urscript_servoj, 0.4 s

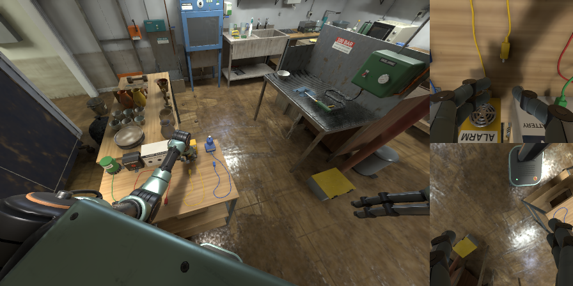R joints 13 120 139 -60 77 132, 315 -327 488, 0 0 -100, 0 100 0, 126, tips 0 -75 146, 12 74 147, -12 74 147. L joints 16 11 79 6 -88 -59, 533 331 91, 12 8 -99, -54 84 0, 30, tips 0 24 146, 12 -23 146, -12 -24 146. Torso joints 927. Base. Camera 127 23 824, 61 20 -77, 31 -95 0
servoj([0.2213, 2.0985, 2.4249, -1.0461, 1.3434, 2.3042]) # right
rq_move(0) # right
set_thumb([0.000, -0.075, 0.146]) # right
set_index([0.012, 0.074, 0.147]) # right
set_middle([-0.012, 0.074, 0.147]) # right
servoj([0.2797, 0.1880, 1.3860, 0.1091, -1.5442, -1.0338]) # left
rq_move(194) # left
set_thumb([0.000, 0.024, 0.146]) # left
set_index([0.012, -0.023, 0.146]) # left
set_middle([-0.012, -0.024, 0.146]) # left
set_torso([0.927])
set_base([0.000, 0.000, 0.0000])

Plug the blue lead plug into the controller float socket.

servoj([0.4118, -0.0301, 1.1916, -0.1002, -1.4823, -1.0544]) # left
set_base([0.000, 0.000, -0.0002])
